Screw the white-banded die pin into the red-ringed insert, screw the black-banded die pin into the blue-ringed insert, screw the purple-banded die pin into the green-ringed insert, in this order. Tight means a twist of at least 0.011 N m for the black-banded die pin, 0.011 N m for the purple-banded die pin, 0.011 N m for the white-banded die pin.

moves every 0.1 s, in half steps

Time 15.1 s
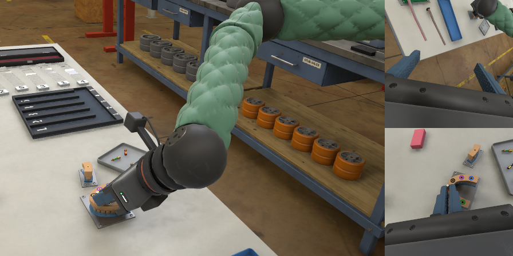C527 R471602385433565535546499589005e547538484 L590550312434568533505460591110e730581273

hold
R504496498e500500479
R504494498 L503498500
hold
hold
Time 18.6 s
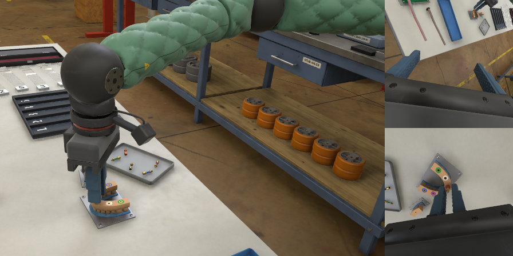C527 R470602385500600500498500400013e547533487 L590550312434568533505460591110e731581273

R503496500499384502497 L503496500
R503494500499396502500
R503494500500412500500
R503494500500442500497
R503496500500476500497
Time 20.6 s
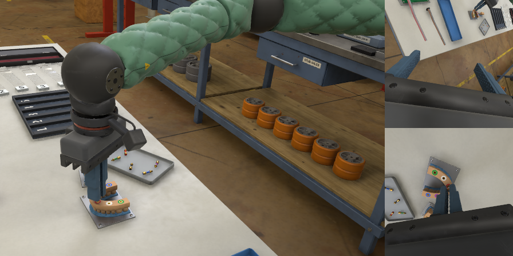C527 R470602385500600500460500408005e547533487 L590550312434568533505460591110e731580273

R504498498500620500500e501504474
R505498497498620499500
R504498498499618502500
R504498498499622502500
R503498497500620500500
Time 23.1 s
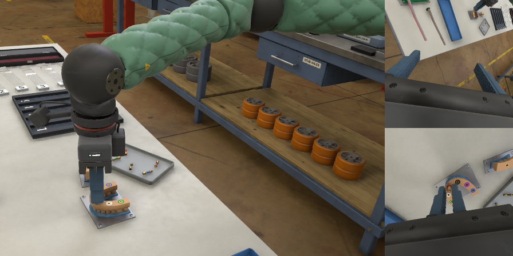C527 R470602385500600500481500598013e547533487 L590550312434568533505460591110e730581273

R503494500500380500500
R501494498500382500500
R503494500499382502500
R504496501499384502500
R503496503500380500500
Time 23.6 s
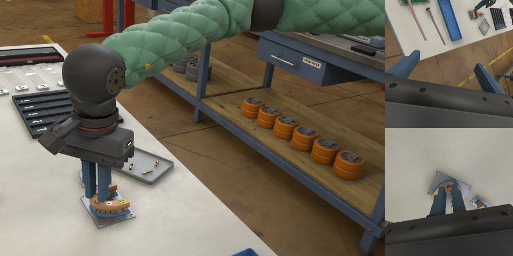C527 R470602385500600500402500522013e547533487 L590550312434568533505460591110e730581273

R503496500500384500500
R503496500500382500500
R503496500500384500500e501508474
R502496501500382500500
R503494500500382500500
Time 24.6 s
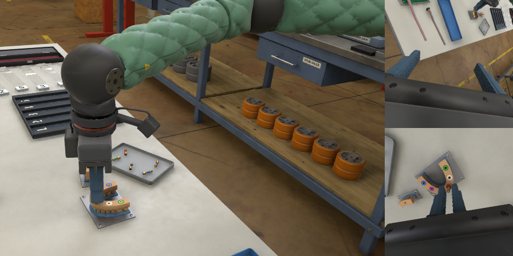C527 R470602385500600500530500405013e547533487 L590550312434568533505460591110e730581273

R503496500500392500500
R503496500500430500497
R503494500500470500500
R503494500499494502497
hold
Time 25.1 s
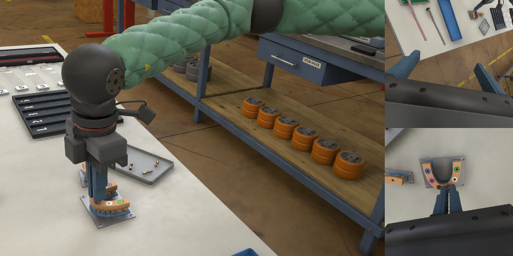C527 R470602385500600500566500425005e547534487 L590550312434568533505460591110e730581273

hold
R503494500500502500506
Re499500473
R503494500500500500500
hold
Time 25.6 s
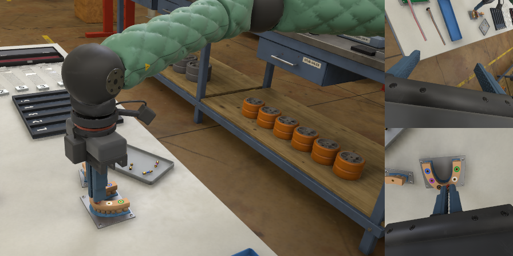C527 R470602385500600500566500425005e547533487 L590550312434568533505460591110e730581273

hold
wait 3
R504492501
hold
hold
R503492500500546500500
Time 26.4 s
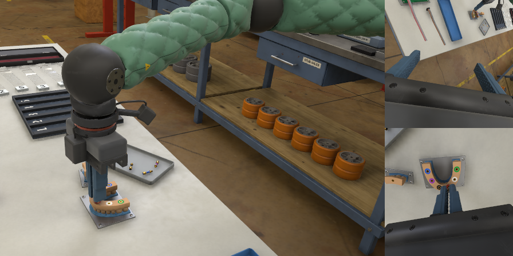C527 R470602385500600500564500424005e547533487 L590550312434568533505460591110e730581273

R503492500500592500500
R503492500500616500500
R503492500500616500500
R503492500500618500500
R503492500500616500500
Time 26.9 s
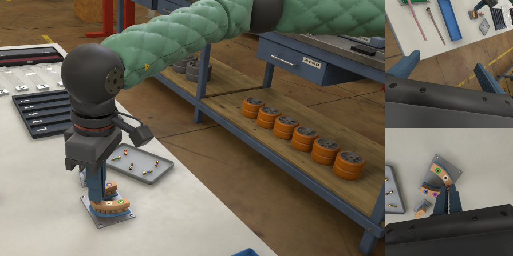C527 R470602385500600500469500405005e547533487 L590550312434568533505460591110e730581273

R503492500500620500500e501500474
R503492500500618500500
R503492500502616501500
R503494500502620501500
R503494500500618500500
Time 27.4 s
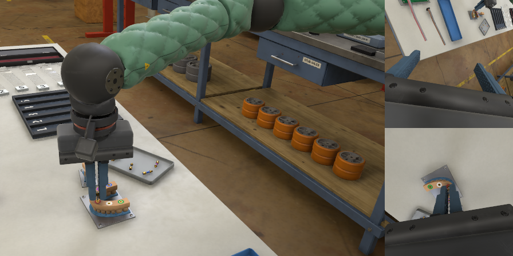C527 R470602385500600501402501480005e547532487 L590550312434568533505460591110e731581273

R503494500499618502500
R503494500499616502500
R503494500500618500500
R503494500500618500500e499500473
R503494500502618501500
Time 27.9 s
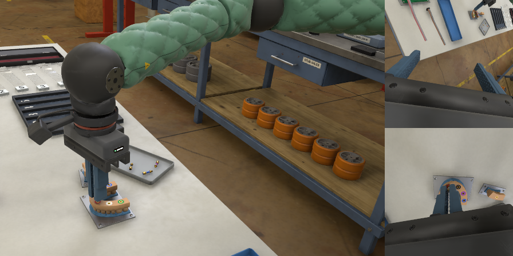C527 R470602385500600500434500575005e547533487 L590550312434568533505460591110e731580273

R503494500502618501500
R501494498500616500500
R503494500500618500500
R503494500500618500500
R503494500500618500500
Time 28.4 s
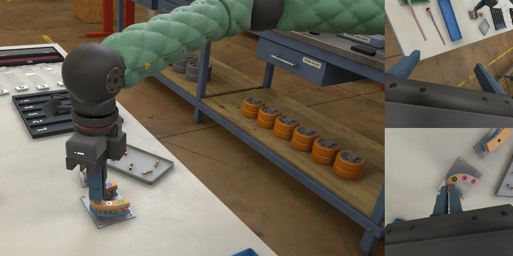C527 R470602385500600500531500595005e547532487 L590550312434568533505460591110e731580273

R503494500500618500500
R503494500502616501500e501500474
R503494500502604501510
R503494500500526500508
R503494500500440500500
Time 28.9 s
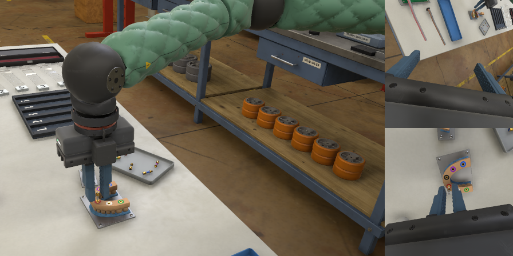C527 R470602385500600500581500559013e547531487 L590550312434568533505460591110e731580273

R502496501500392500500
R503496500500382500500
R503496500500384500500
R504496501500382500500
R504496501500380500500
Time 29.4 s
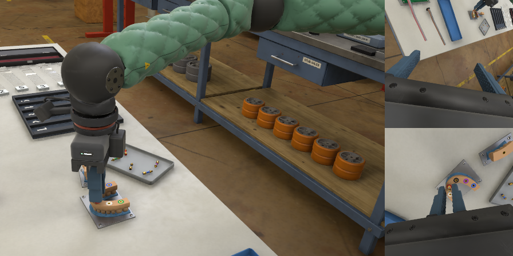C527 R470602385500600500491500600013e547533487 L590550312434568533505460591110e731580273

R503496500500382500500e501508474
R503496500499382502500
R502494501499384502500
R502494501500382500500
R503496500500380500500e499504470
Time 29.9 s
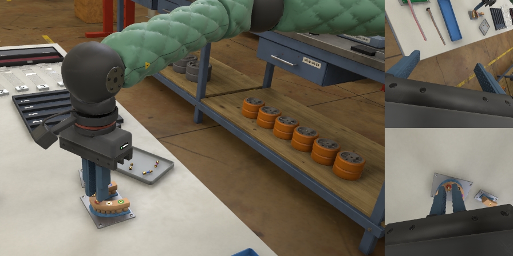C527 R470602385500600500409500542013e547533487 L590550312434568533505460591110e730581273

R504498501500384500500
R504496501500382500500
R503496500500382500500
R503496500500384500500
R503496500500384500500
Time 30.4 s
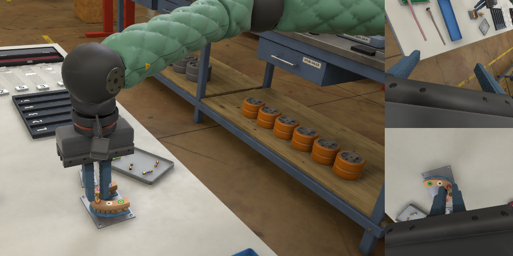C527 R470602385500600500413500451013e547533487 L590550312434568533505460591110e730581273

R503496500500384500500
R503494500500382500500
R503494500500382500500e501504474
R503494500498384499500
R503494500498384499497
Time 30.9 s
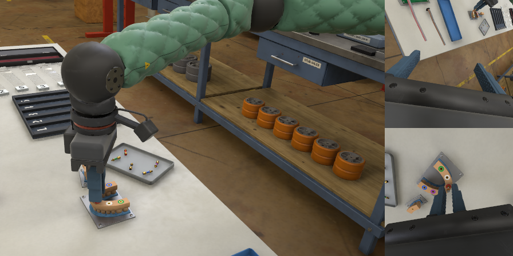C527 R470602385500600500509500400013e547533487 L590550312434568533505460591110e731580273

R504498501500382500497
R503496500499392502497
R503496500499430502497
R502494501500470500500
R503496500502494501497
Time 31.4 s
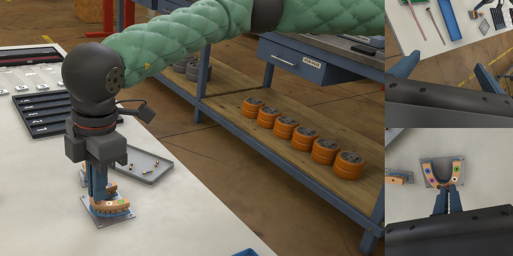C527 R470602385500600500566500425005e547534487 L590550312434568533505460591110e731580273

hold
hold
R503496500500502500506
hold
hold
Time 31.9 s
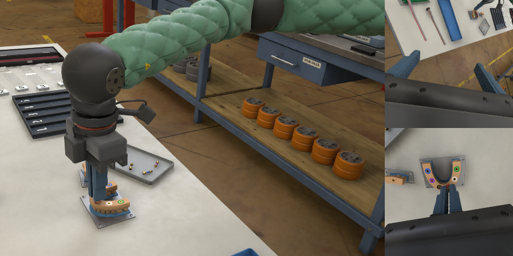C527 R470602385500600500566500425005e547534487 L590550312434568533505460591110e731580273

R503496500500546500500
R503496500500592500500e499504473
R503496500500616500500
R503494500500616500500
R503494500500618500500
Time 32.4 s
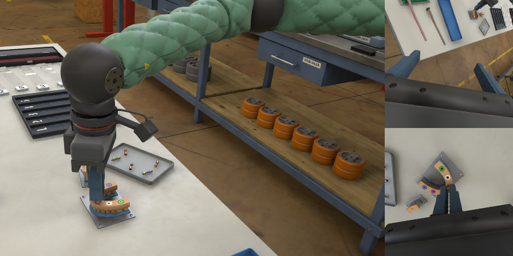C527 R470602385501600500489500401005e547533487 L590550312434568533505460591110e730581273

R503494500499618502500
R503494500499618502500
R503494500500618500500e499506473
R503494500500616500500
R503494500500616500500
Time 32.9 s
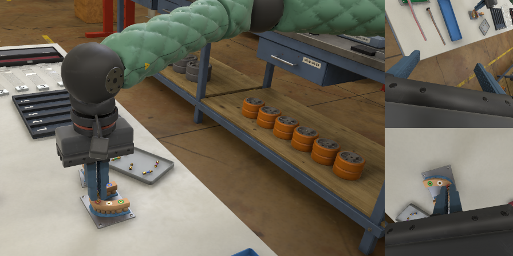C527 R470602385500600500409500459005e547533487 L590550312434568533505460591110e730581273

R503494500500616500500
R503494500500618500500
R503494500502616501500e501500474
R503494500502620501500
R503494500500618500500
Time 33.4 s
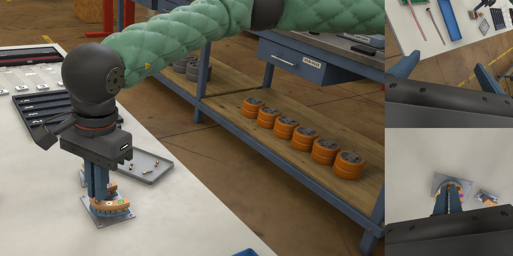C527 R470602385500600500419500559005e547532487 L590550312434568533505460591110e730580273

R503494500500618500500
R503494500500618500500
R503494500502618501500
R503494500502618501500
R503494500502616501500e501500474
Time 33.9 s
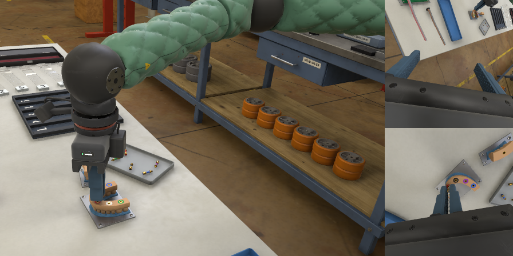C527 R470602385500600500511500599005e547533487 L590550312434568533505460591110e730581273

R503494500500616500500
R503494500500616500500
R503494500500618500500
R503494500500604500510
R503494500500526500508
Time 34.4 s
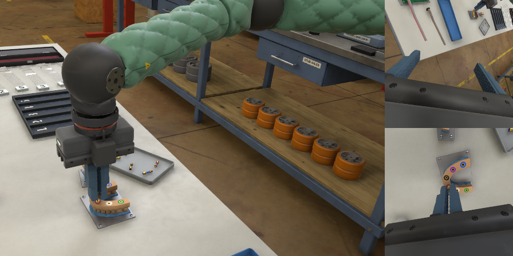C527 R470602385500600500587500549005e547532487 L590550312434568533505460591110e730581273

R503494500500438500500
R503494500500392500500
R503498500500382500500
R502498501499382502500e500504476
R503498503499382502500
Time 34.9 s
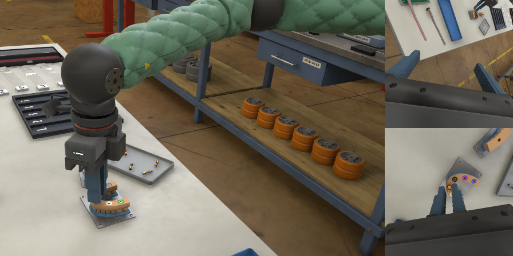C527 R470602385500600500512500599013e547532487 L590550312434568533505460591110e730581273

R504494501500382500500
R504496498500382500500
R503494500500384500500
R502496501499384502500
R503496500499380502500
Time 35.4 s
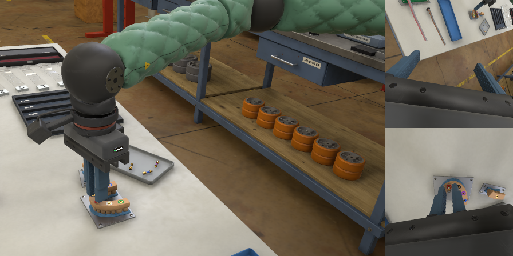C527 R470602385500600500420500560013e547533487 L590550312434568533505460591110e730581273

R503496500500382500500
R503494500500382500500e501506474
R503494500500382500500
R503494500500382500500
R504496501500384500500
